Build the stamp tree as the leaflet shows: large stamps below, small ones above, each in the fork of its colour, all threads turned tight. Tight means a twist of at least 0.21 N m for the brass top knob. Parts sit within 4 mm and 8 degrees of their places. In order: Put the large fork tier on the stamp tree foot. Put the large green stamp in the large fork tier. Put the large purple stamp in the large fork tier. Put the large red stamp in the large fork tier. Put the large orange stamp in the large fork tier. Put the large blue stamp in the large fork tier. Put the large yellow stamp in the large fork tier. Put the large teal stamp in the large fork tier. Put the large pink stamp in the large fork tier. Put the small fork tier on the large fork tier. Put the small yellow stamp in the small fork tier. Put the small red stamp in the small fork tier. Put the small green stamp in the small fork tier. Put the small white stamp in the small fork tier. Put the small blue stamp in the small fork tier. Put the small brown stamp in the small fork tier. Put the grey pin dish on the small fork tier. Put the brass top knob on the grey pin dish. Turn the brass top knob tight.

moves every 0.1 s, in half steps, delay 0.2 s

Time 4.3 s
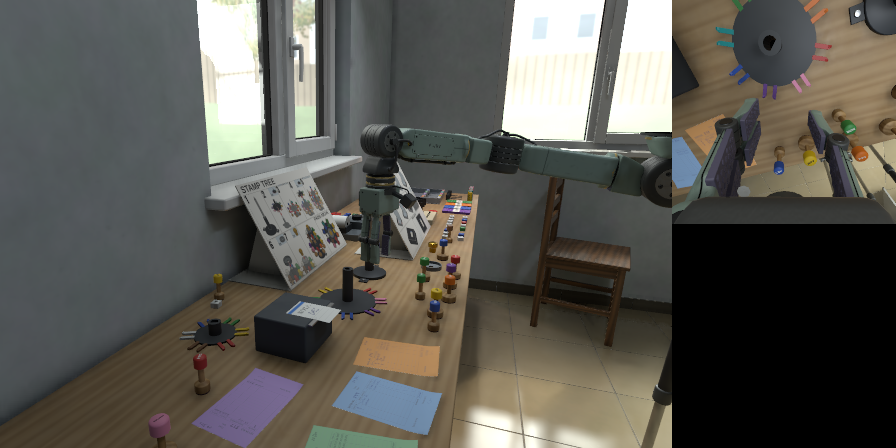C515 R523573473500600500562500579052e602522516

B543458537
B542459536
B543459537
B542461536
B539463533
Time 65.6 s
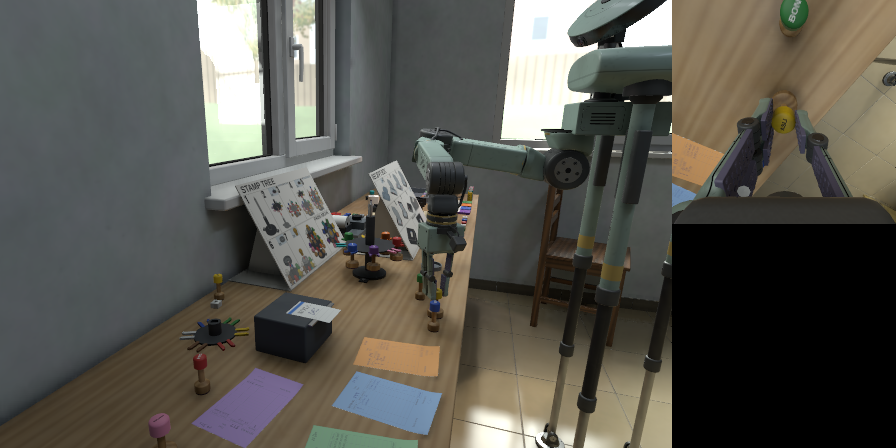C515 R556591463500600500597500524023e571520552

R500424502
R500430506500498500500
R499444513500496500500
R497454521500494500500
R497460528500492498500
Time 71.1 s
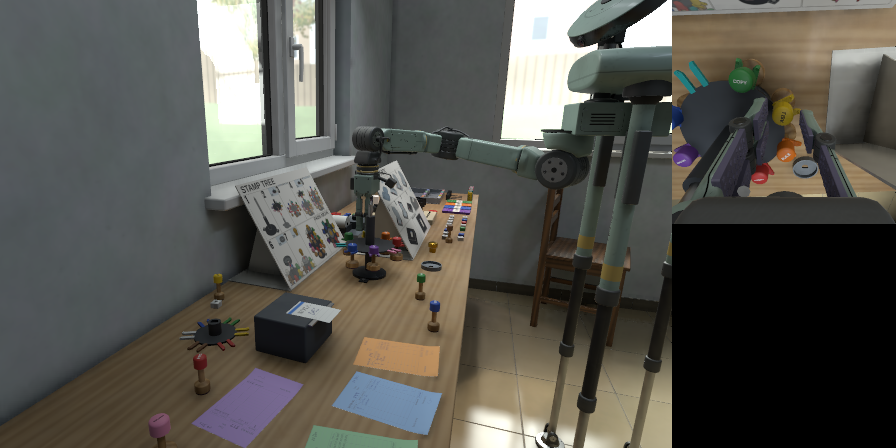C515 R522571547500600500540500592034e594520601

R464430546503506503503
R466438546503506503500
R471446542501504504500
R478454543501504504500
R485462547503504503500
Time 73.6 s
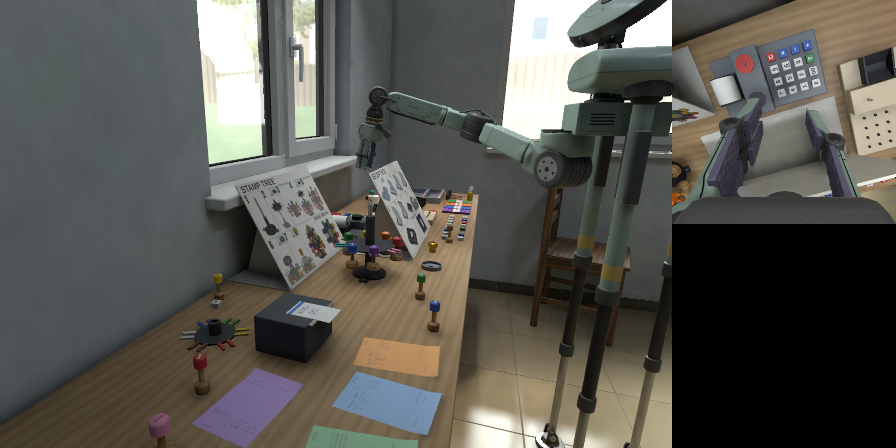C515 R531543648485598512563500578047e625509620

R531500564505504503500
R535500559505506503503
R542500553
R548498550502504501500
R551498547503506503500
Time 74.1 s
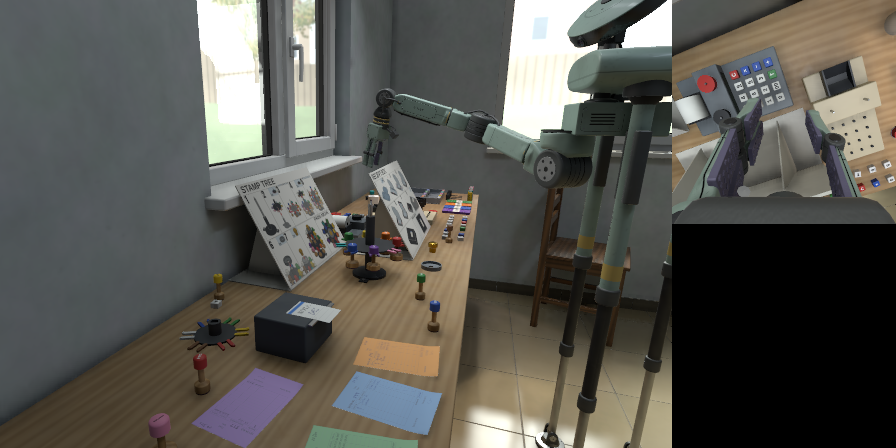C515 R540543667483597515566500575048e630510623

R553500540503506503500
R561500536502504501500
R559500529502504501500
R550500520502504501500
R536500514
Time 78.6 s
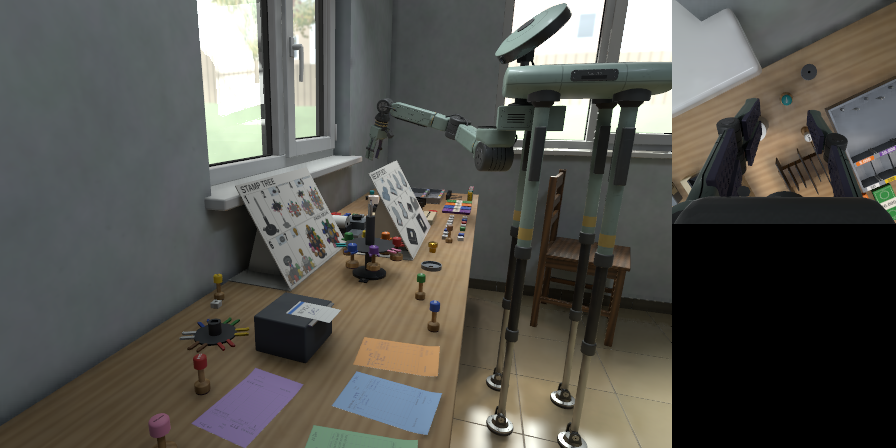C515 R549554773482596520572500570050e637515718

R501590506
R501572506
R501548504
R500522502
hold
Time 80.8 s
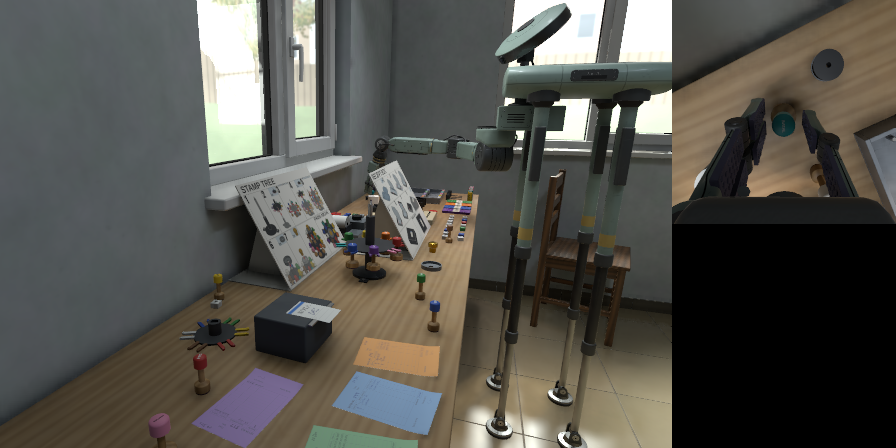C515 R548591776481596520572500570040e639534721

hold
hold
hold
hold
hold
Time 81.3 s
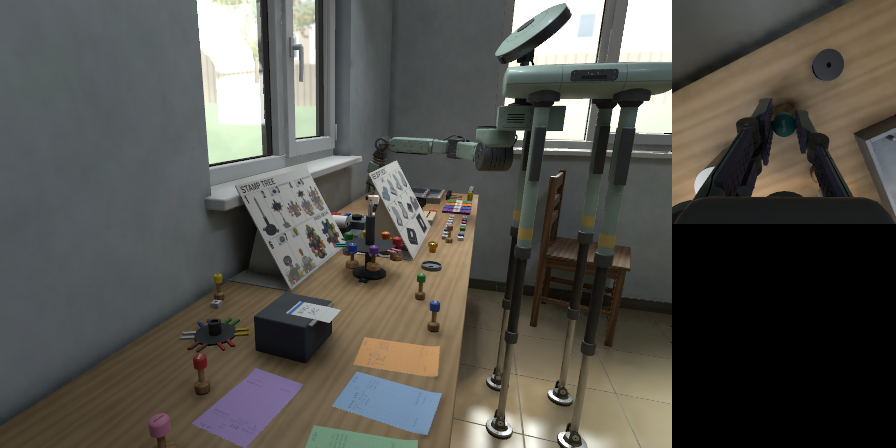C515 R548591776481596520572500570024e638534721

R502496500
R505480497
R508458492
R511436487
R515420484
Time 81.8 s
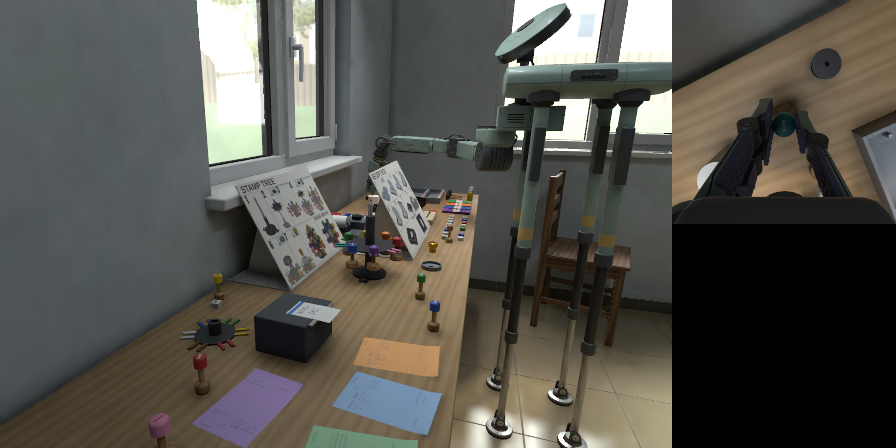C515 R549587775481596520572500570023e640532721

R514424480498502500500
R509434477498504500500
R504442474500508500500
R501442471500510500500e503474497
R497448464500514498500
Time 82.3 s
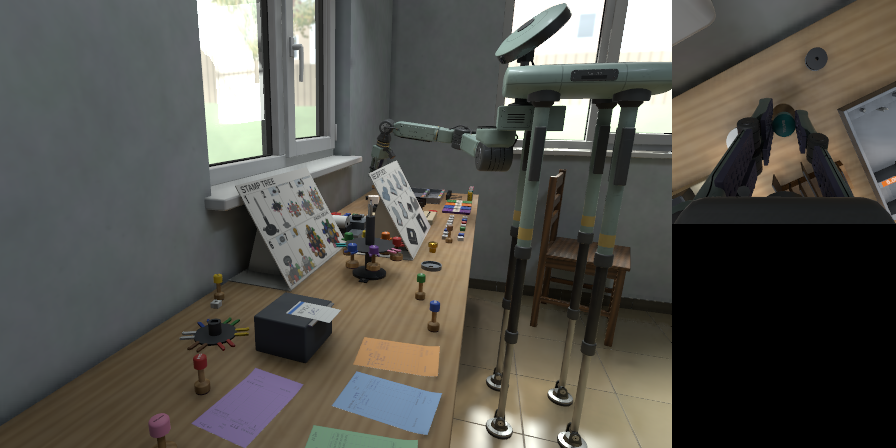C515 R551567770481596520574500567023e644522720

R492454459500516498500
R488456452500520500500
R486456446500524500500
R482454438500528500500
R480452435498530500500
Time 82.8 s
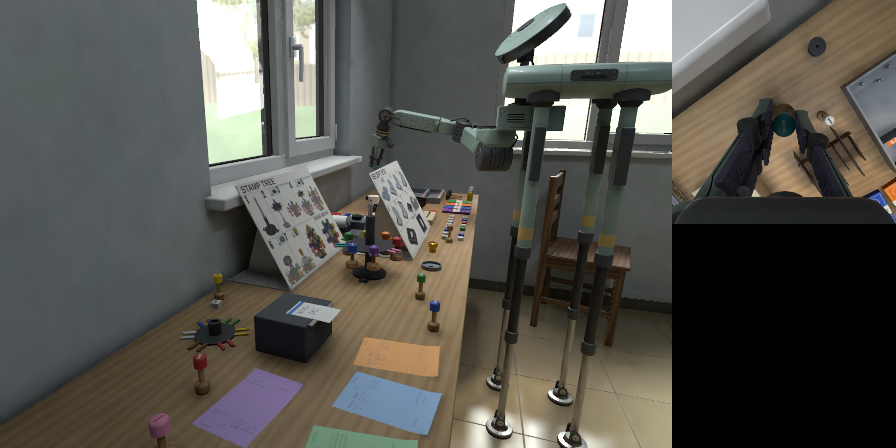C515 R549554758485596524584500554023e643514718

R482460445498524500500
R488474460500516498500
R495488481500508498500
hold
hold
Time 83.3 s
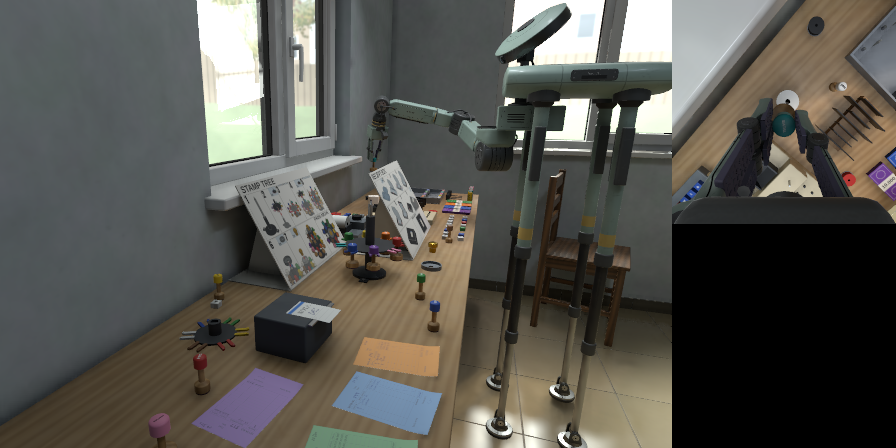C515 R546546745491596526593499537023e639507716

hold
B500501500
B499504500
B499506500
B499508500
B499510500
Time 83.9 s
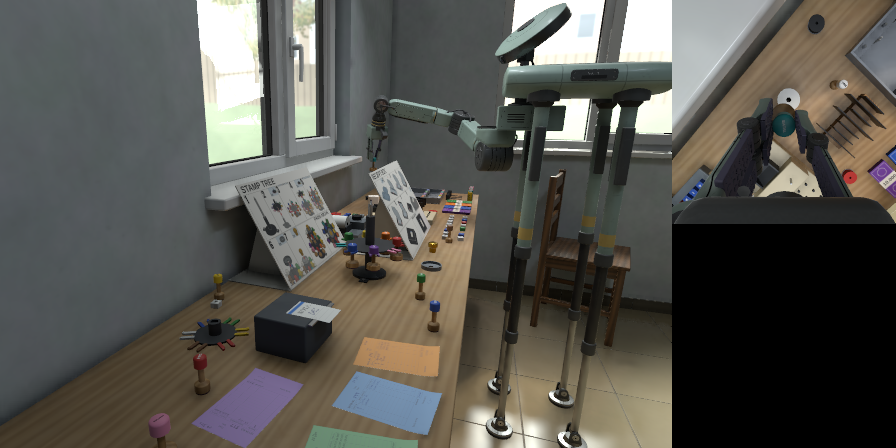C515 R546546744491596525593499537023e638507715

B499513500
B498515500
B498517500
B498519500
B498521500
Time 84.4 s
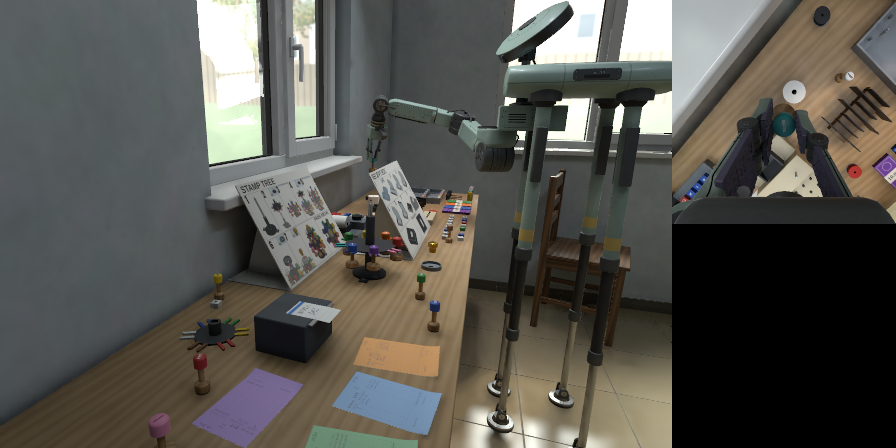C515 R544546738491596525593499537023e637507708

B497524501
B497525501
B497527500
B497529500
B496531500
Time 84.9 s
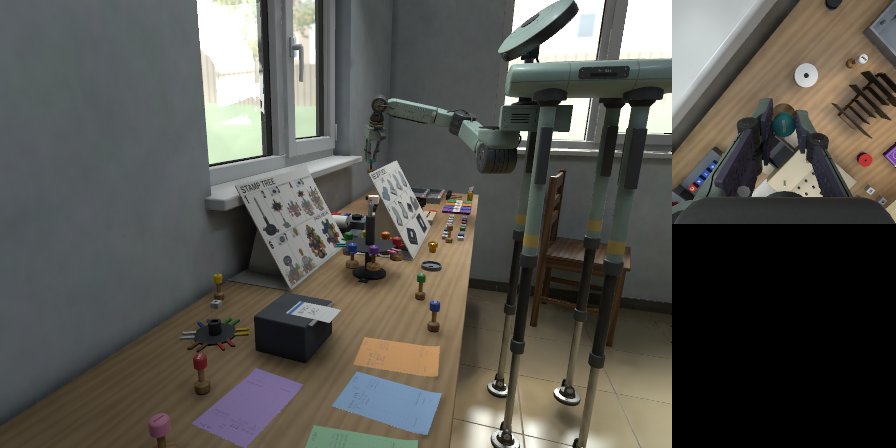C515 R541546725490596525593499537023e634507695

B496533500
B496534500
B496536500
B496537500
B496539501
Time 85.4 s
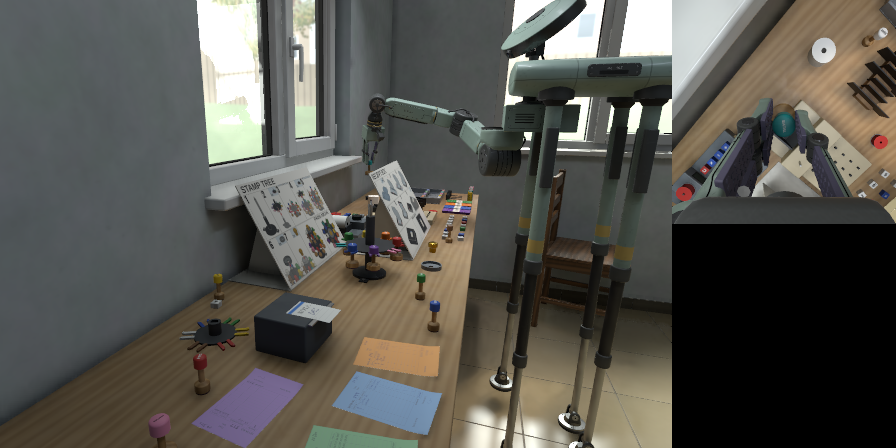C515 R537546706490596525593499537023e630507677

B495540501
B495541500
B495542500
B495542500
B495543500
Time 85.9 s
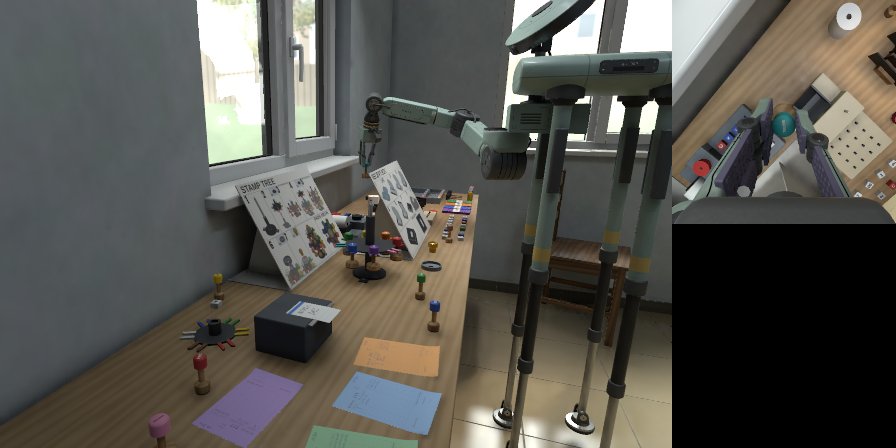C515 R532546686490596525593499537023e624507656

B495544500
B495545501
B495546501
B495547500
B494546500
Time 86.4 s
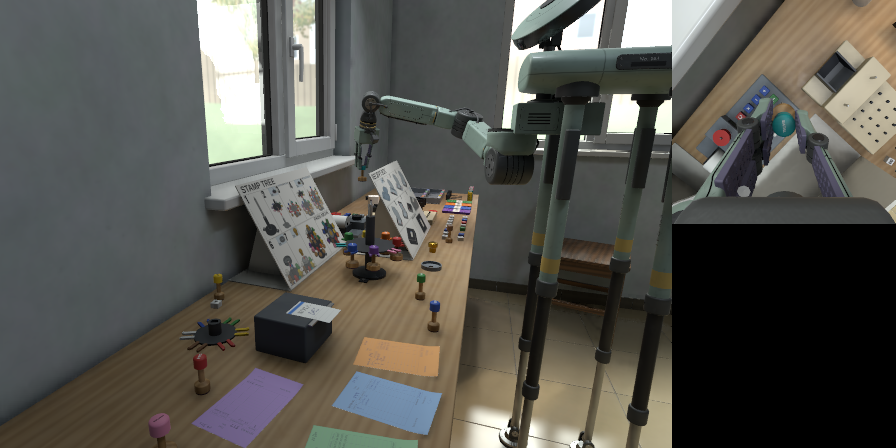C515 R526546663490596525593499538023e619507632

B494547500
B495546501
B495546500
B495545500
B495546500
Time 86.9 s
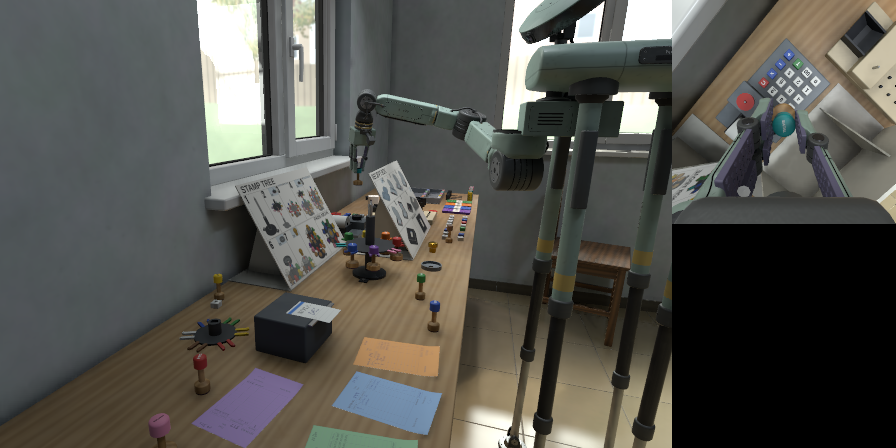C515 R520546637490596525593499538023e613507607

B495545501
B494544501
B495543500
B495543500
B495543500
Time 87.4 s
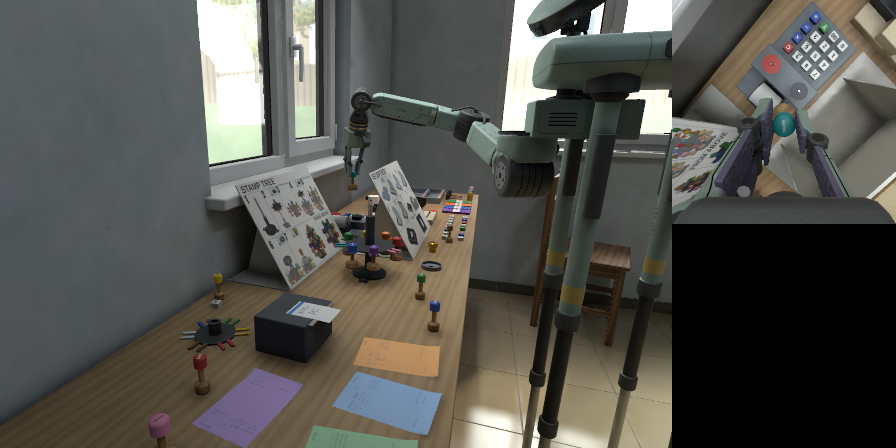C515 R515546613490596525593499538023e607507583

B495541500
B495540500
B496539501
B496538501
B496536500
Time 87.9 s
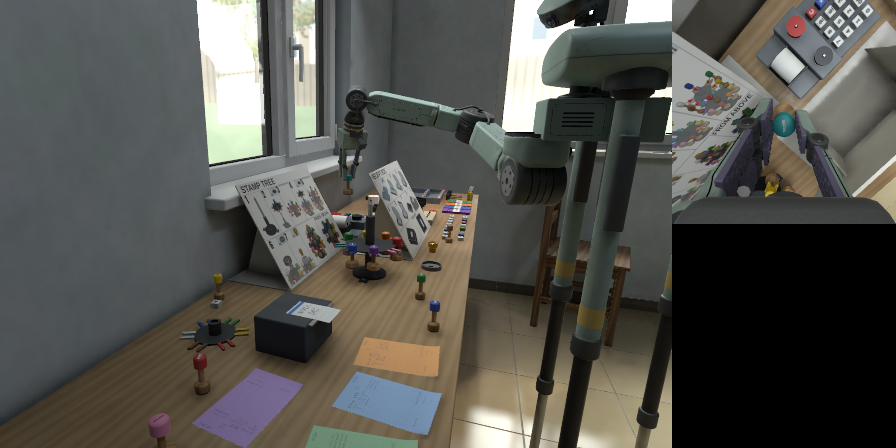C515 R510546591490596525593499538023e602507561

B496535500
B496533500
B496530500
B497529500
B497528500
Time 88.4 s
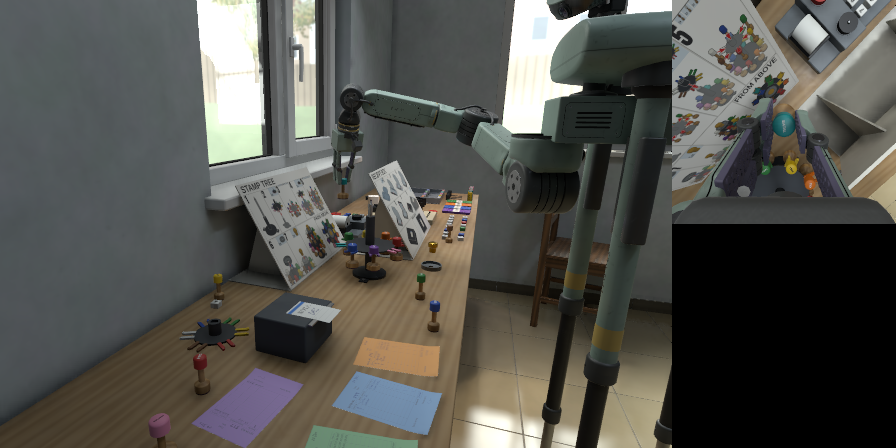C515 R505546572490596525592499538023e598507543

B497527500
B497524500
B497521500
B498519501
B498517501
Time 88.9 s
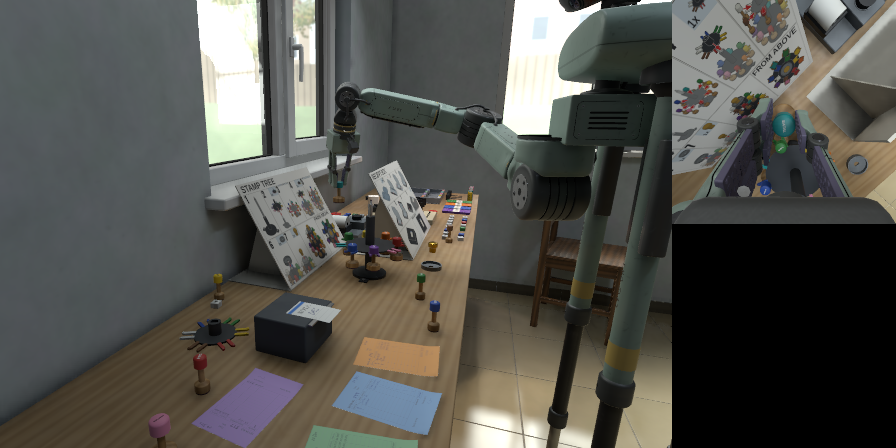C515 R502546558490596525592499538023e595507529

B498515500
B499512500
B499510500
B499508500
B499506500
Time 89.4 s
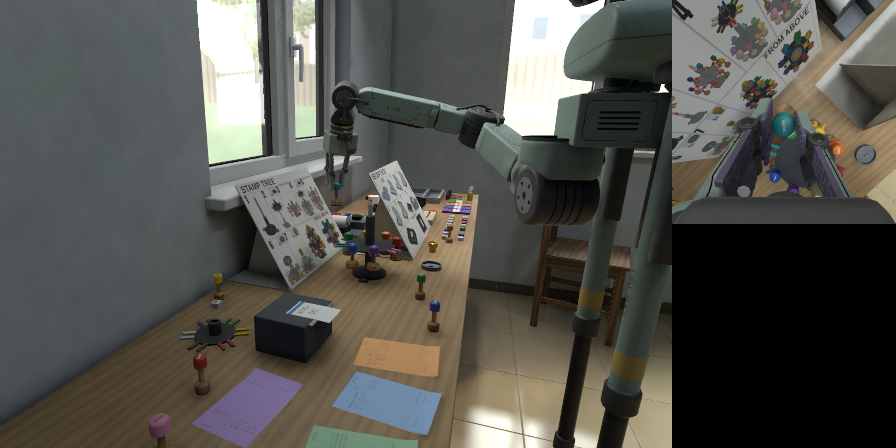C515 R500546550490596525592499538023e593507522

B500504500
hold
hold
hold
hold
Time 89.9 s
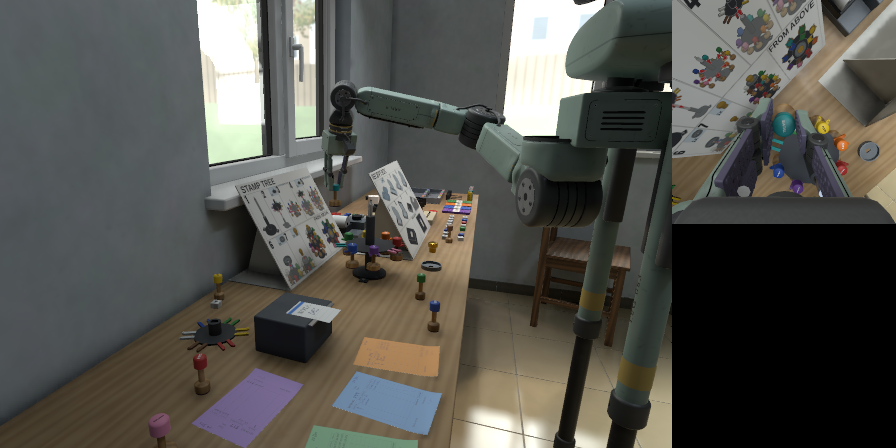C515 R500546548490596525592499538023e593507520

hold
R494506483
R489514464
R482524443
R476528430
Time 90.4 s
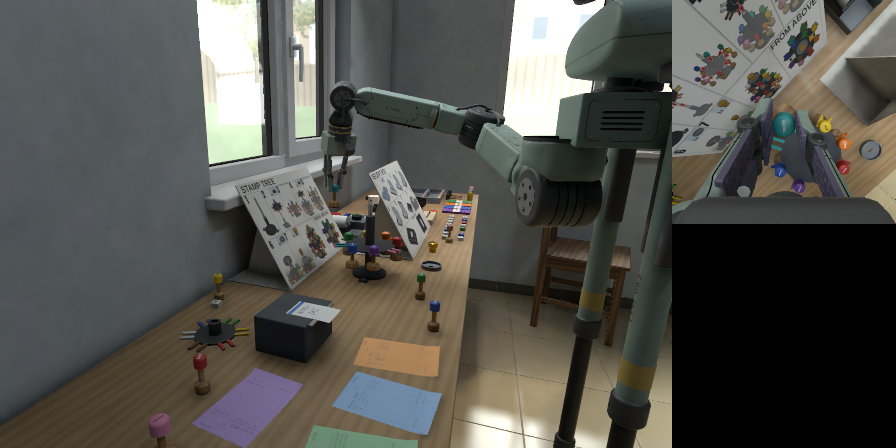C515 R498547544490596525592499538023e592507520

R475530424
R477530425
R481524441
R486514462
R493508481
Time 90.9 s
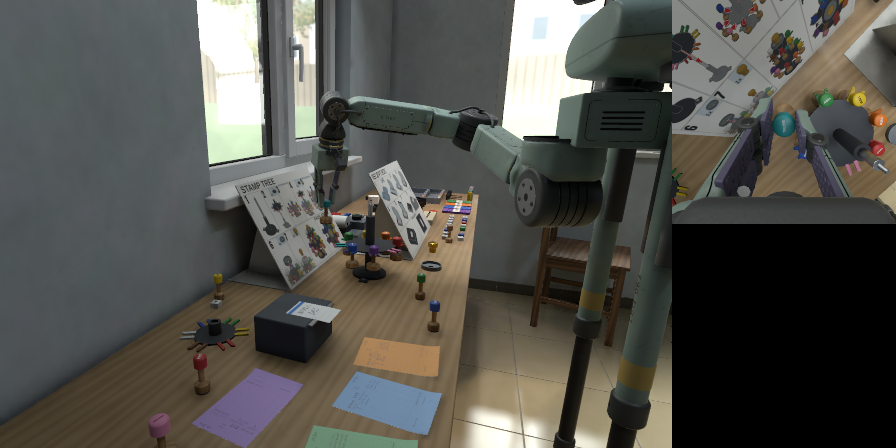C515 R493555525490596526592499538023e588508520

hold
R500500500
hold
R502500501
R511510510
R517522518
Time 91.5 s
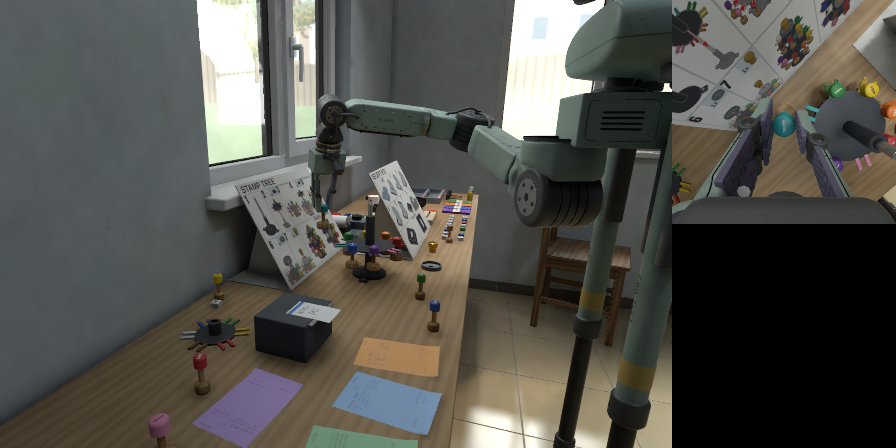C515 R492556523490596525592499538023e587509520

R514540515
R508554506
R506564500
R506564500
R512548499
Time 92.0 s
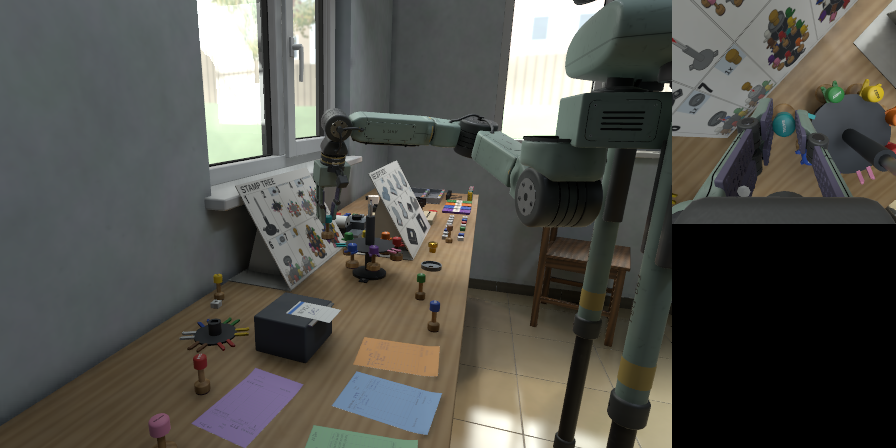C515 R495567526490596525592499538023e590514522

R521530501
R529520501
R532514502
R530514503
R525514500
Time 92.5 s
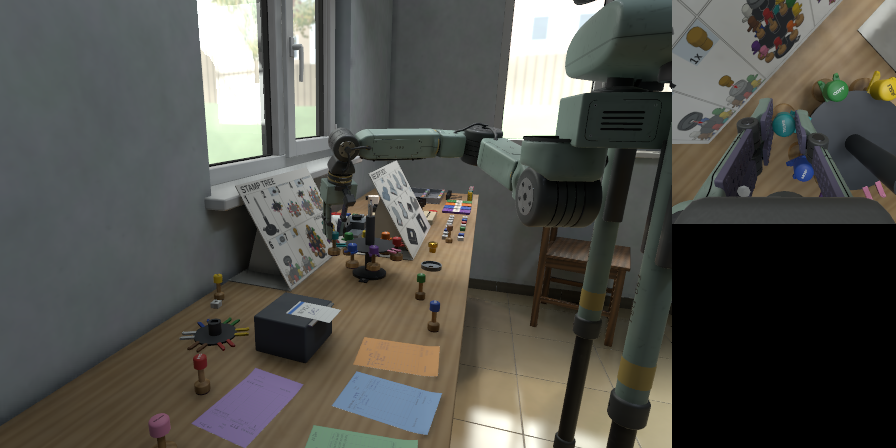C515 R501576526490596525592499538023e597518523

R519516501
R513514501
R506510500
hold
hold
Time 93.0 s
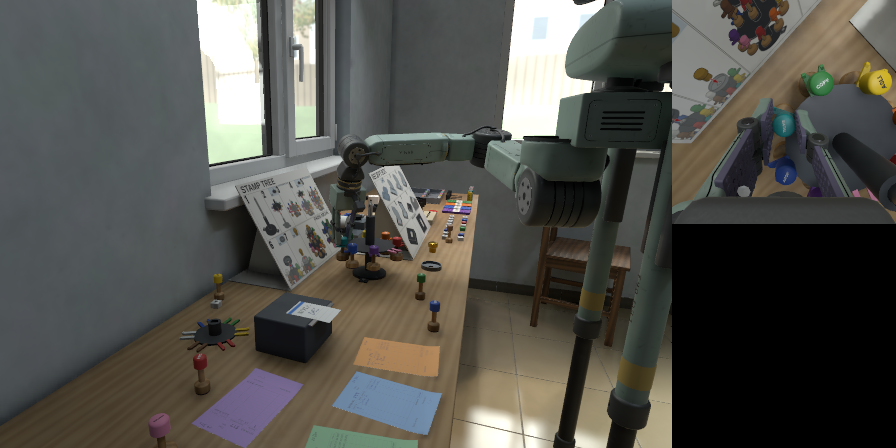C515 R505580526490596525592499538023e601520523

hold
R500500500500500500511
hold
hold
hold
R501488498e500502500
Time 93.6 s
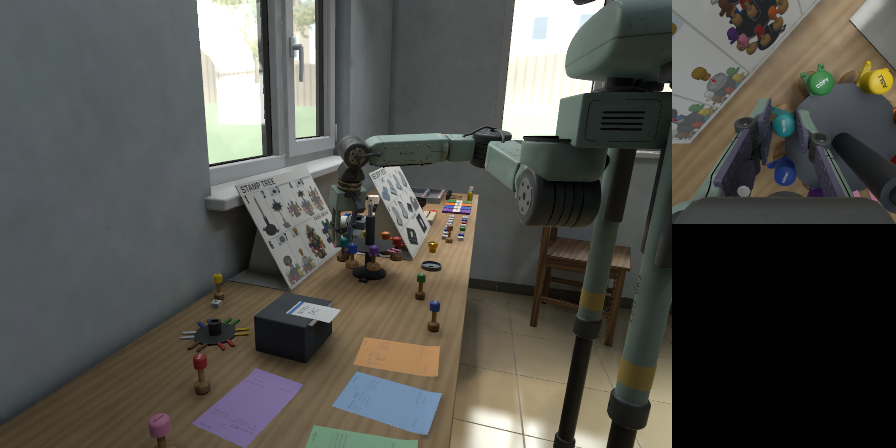C515 R505580526490596525592499538034e601520523

R502468491
R502458485
R501456479
R495466470
R488482460498500499500
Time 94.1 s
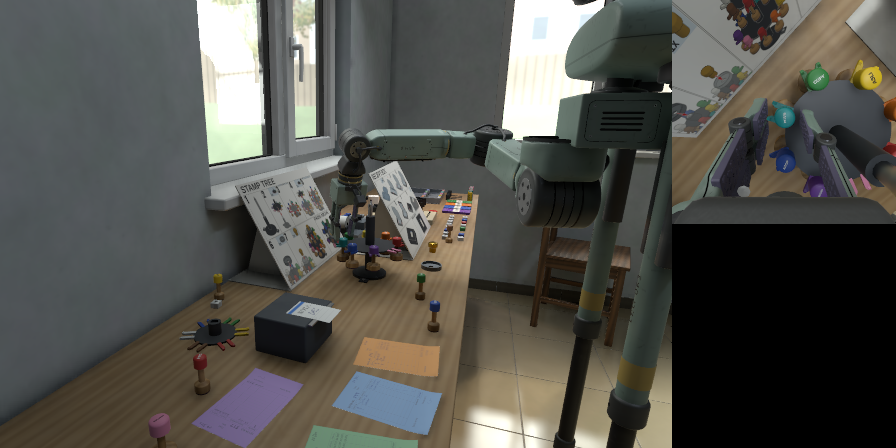C515 R506573524490596525592499538034e601517523

R480494445
R471500425496500499500
R464504408495500497503
R462506404495500497500
R461508401496500499504
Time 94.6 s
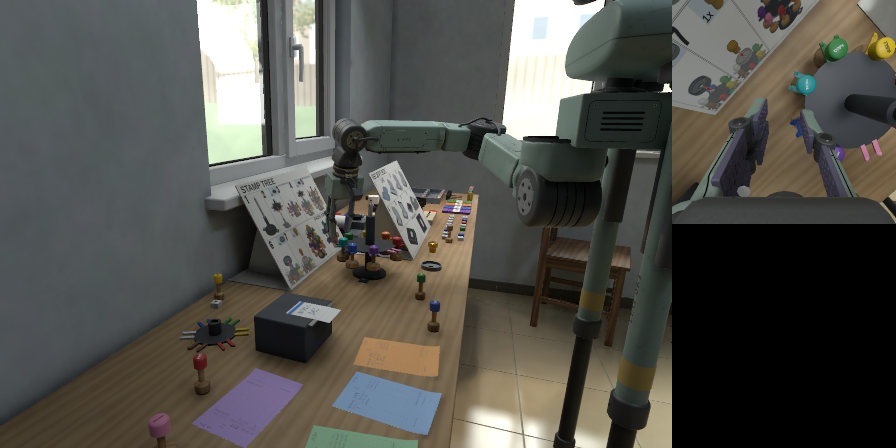C515 R501570509491597523592500538034e590514522

R461506401496500499500
R461506401493500498505
R461506403e422504478
R461506401494500500505e419508473
R461506401494500500500
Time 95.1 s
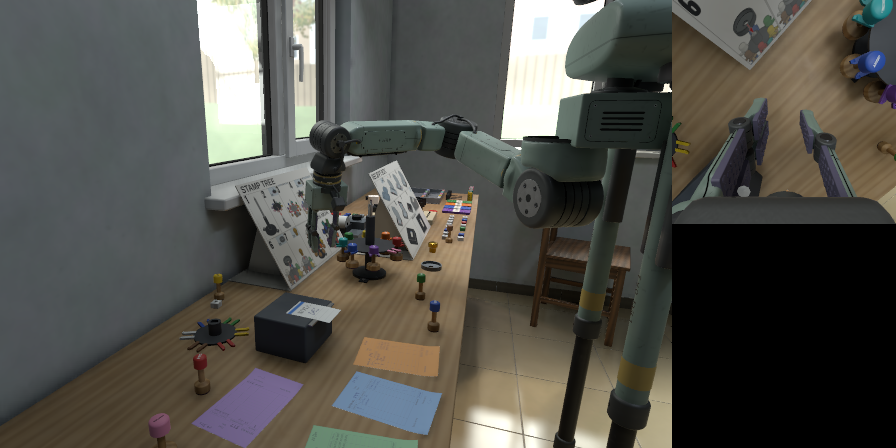C515 R490572482493598519592499538038e569513517

R461506403496500499500
R461506401496500499500
R461506403494500500500
R463506400493500498500
R463506400495500497503
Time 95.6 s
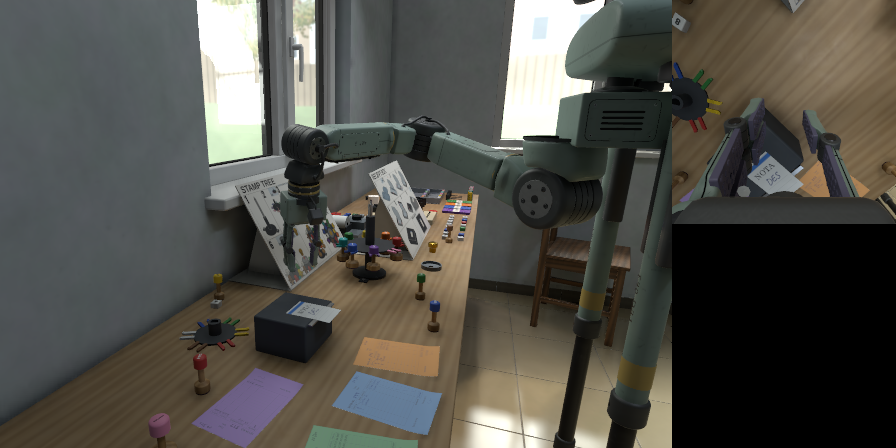C515 R479573452495599514593499538041e548514505

R461506403496500499500
R461506401494498500504
R461506403
R461506403496500499500
R461506403494500500500
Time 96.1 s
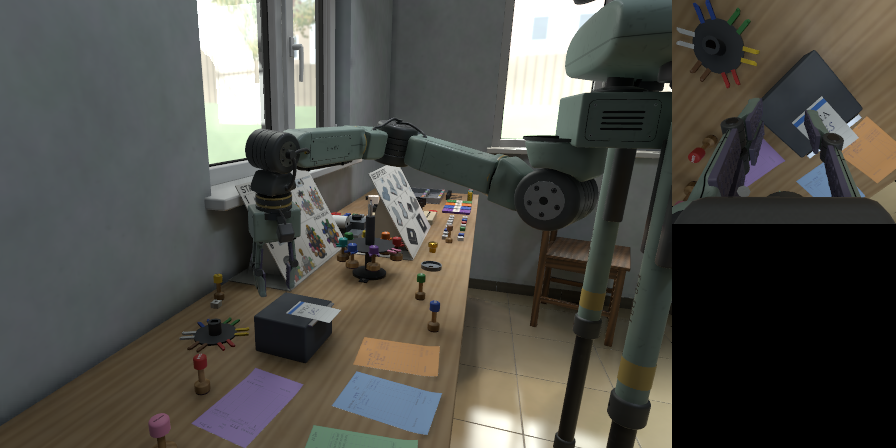C515 R470575427497599510592499538045e529515487

R460506399494500500500
R461506401496500501500
R461506401496500501504
R462506404494500500500
R461506403494500500505
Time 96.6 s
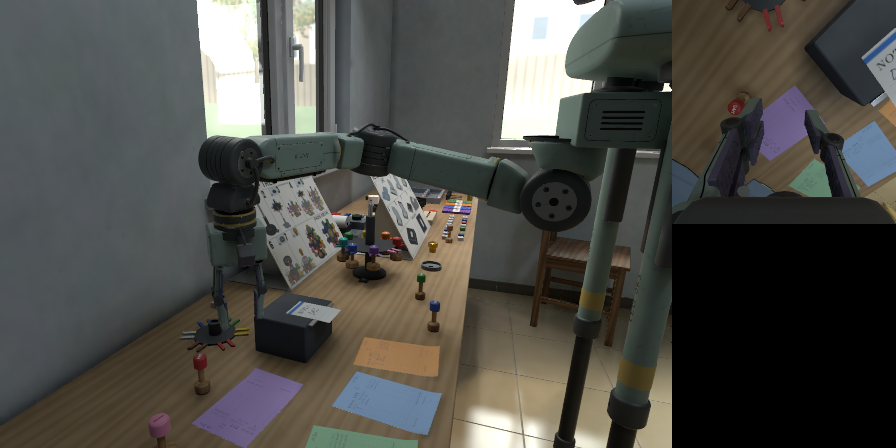C515 R459577400499600507592499538045e516518464

R459506401494500501500
R461504403496500501500
R462504406496500499500
R467504418496500501500
R475504440497500503500
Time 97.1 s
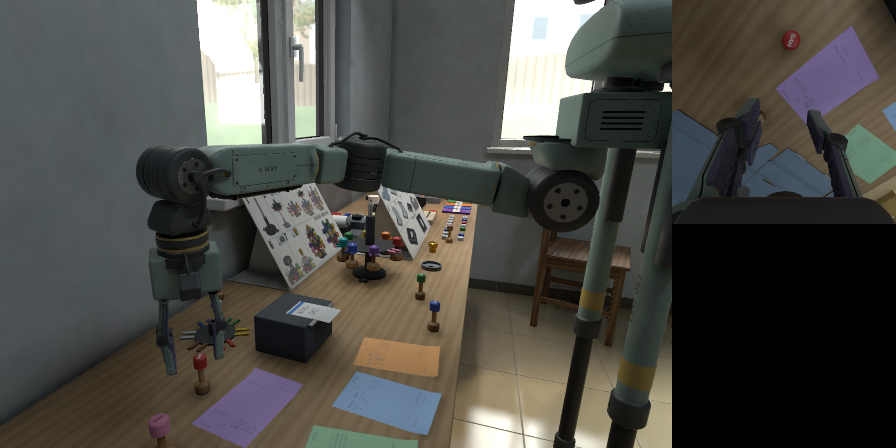C515 R449578373501600502593498538050e510522435

R483502465
R490500486
R497500497498500500500
hold
hold
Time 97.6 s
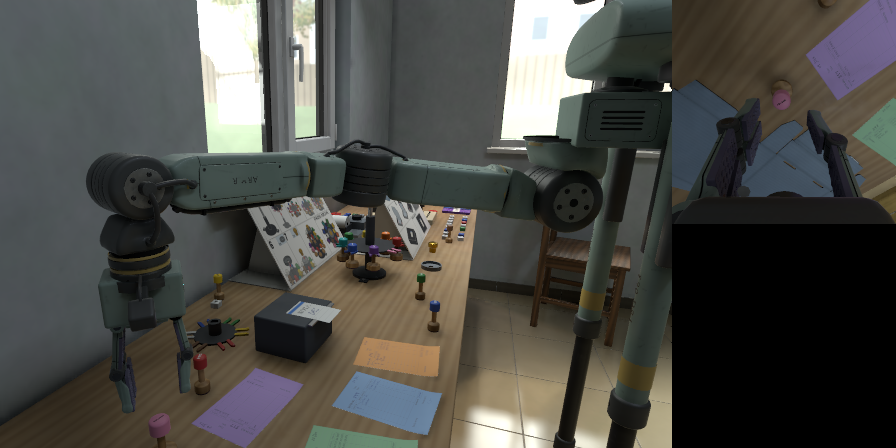C515 R445579361501600500593499538050e510523423

hold
R497516503500500500495
R495532505500500500489
R495546505
R497548503
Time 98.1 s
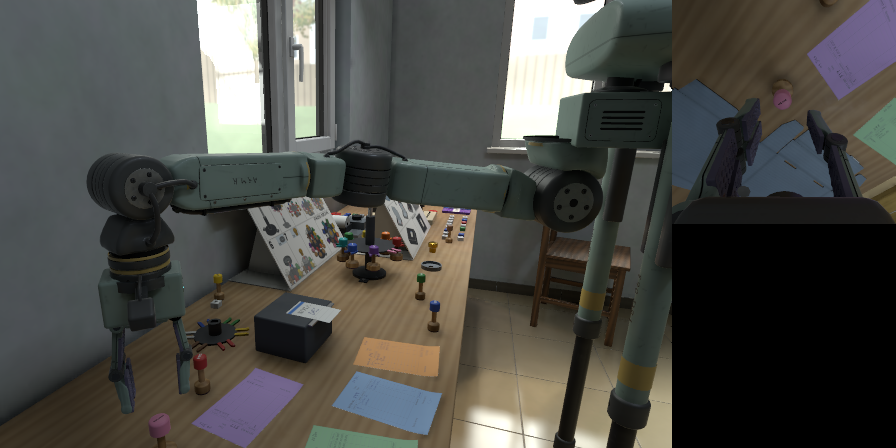C515 R444581362501600500593500538046e510525423

R499542502
R498532500
R500518500
hold
hold
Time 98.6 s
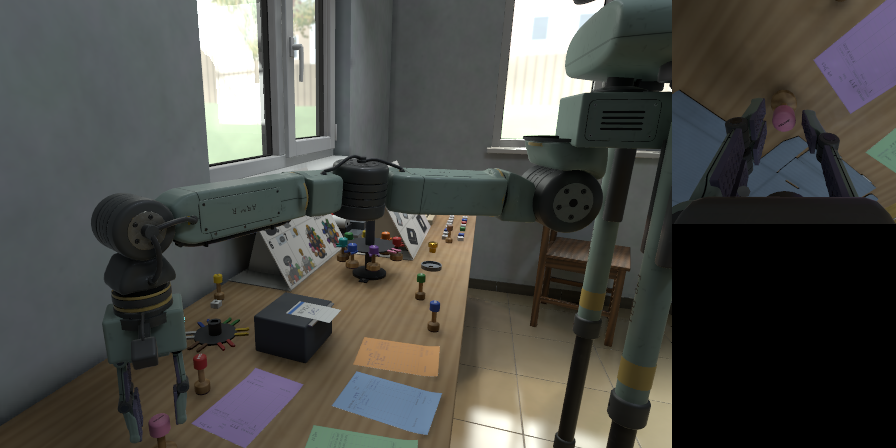C515 R444592362501600500593499538039e510530424

R500498500500500500461
hold
hold
hold
hold
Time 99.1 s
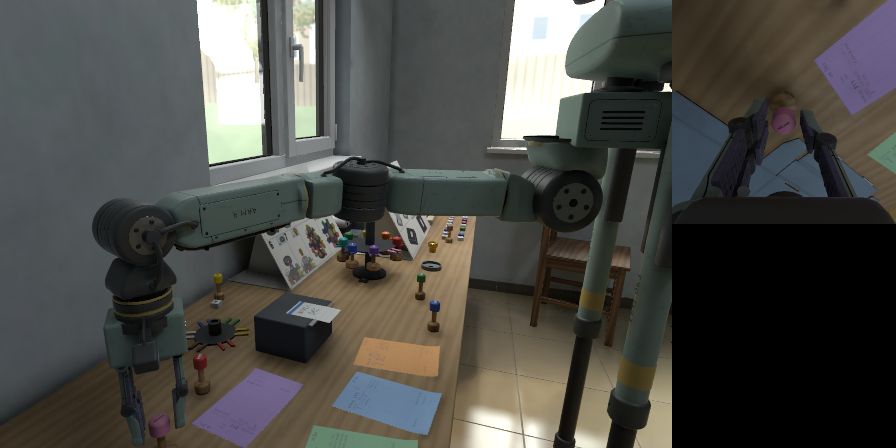C515 R444592362501600500592500538028e510530424

hold
hold
hold
R500496500
R500478500
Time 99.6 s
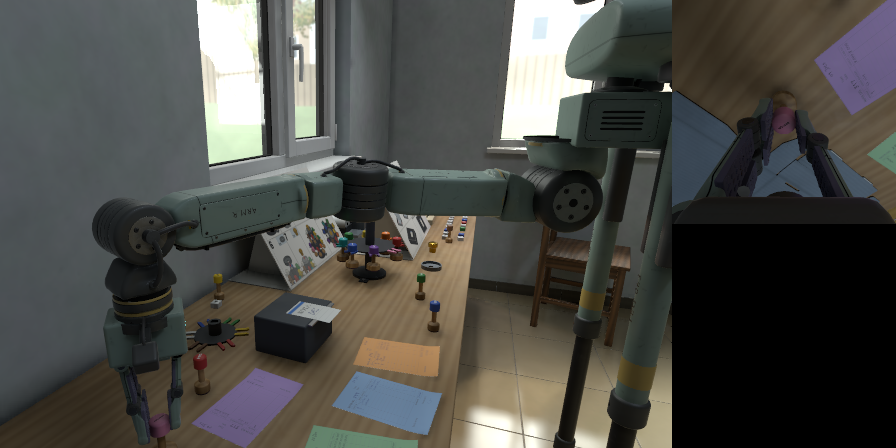C515 R444592362501600500592500538023e510530424

R500454500
R500432502
R500422502
R503430505
R507442511
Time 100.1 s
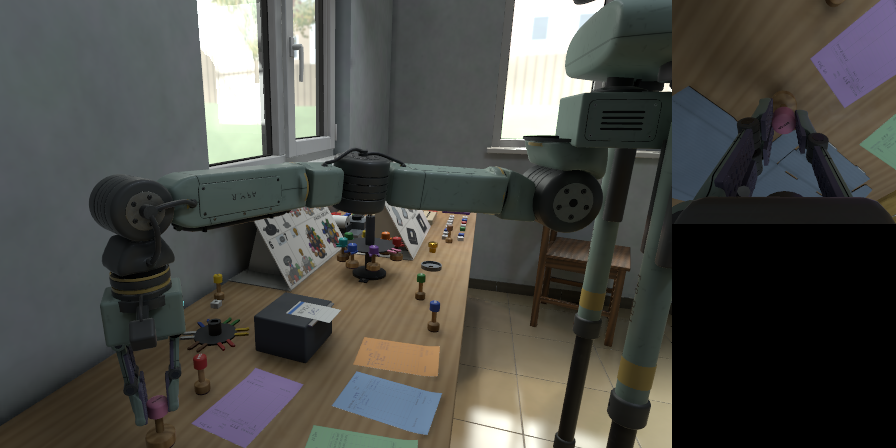C515 R444581363500600500593500538023e510523423

R511454518
R518462522
R522470530
R526478537
R532486546
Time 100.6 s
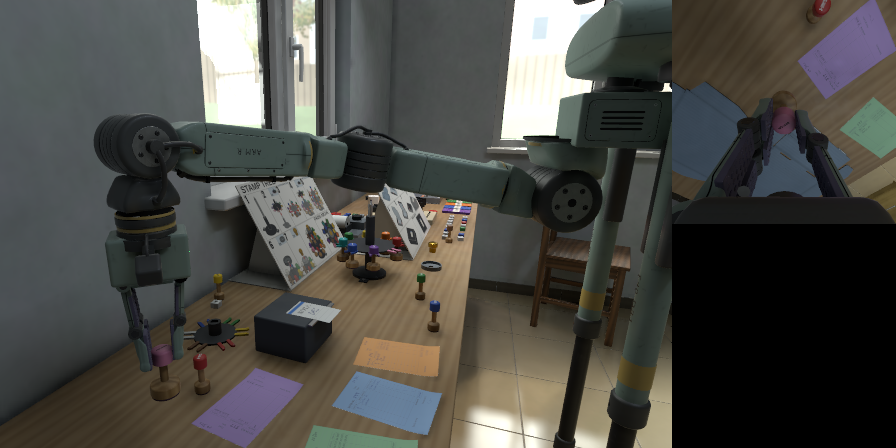C515 R447567367500600500592500538023e511517431

R540490554
R550494568
R557498580
R564498589e530500610
R566498589
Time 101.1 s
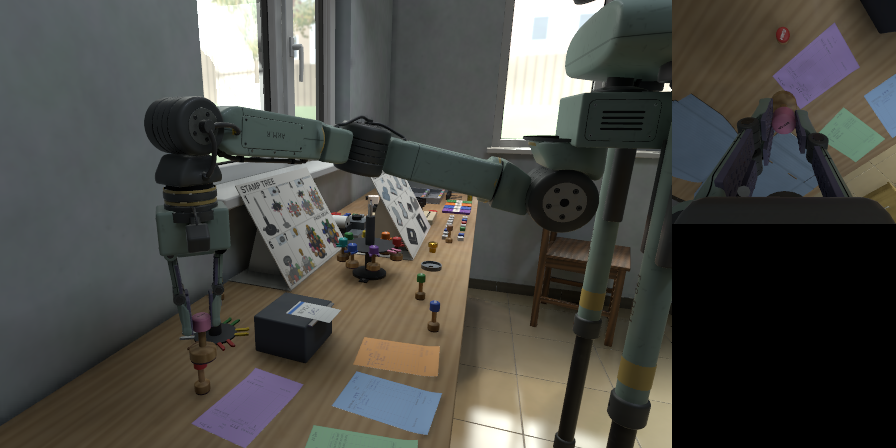C515 R458564382500600500592500538023e514514456

R566498591
R566498591
R563498587
R564498589
R564498589
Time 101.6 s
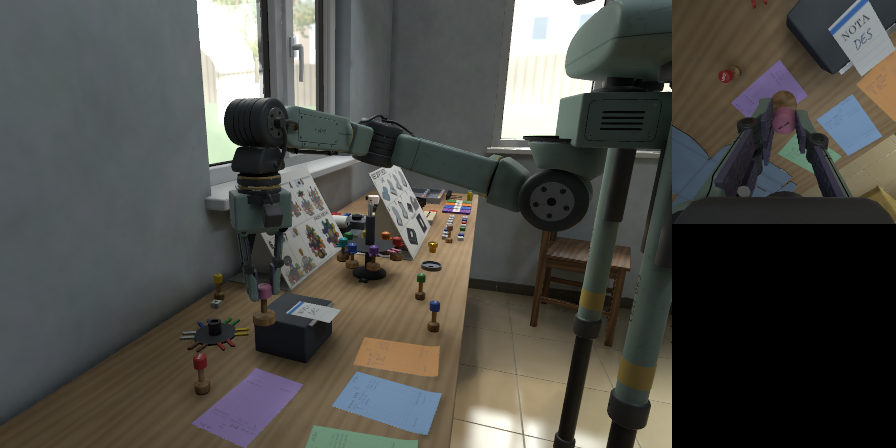C515 R477563409500600499592501538023e527513484

R564498589
R563498587
R563498587
R566498591
R564498591
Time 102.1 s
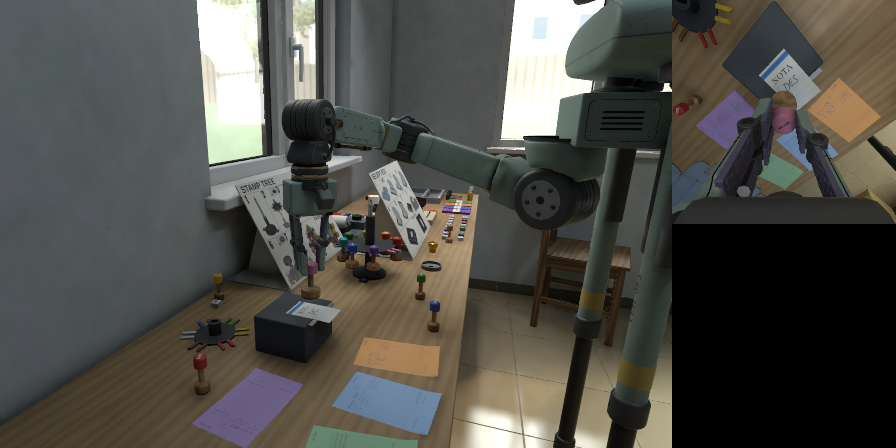C515 R494563433500600499593500538023e547514505

R564498591e604498552
R563496587e612482542
R564496589
R564498589
R564498591e619502522
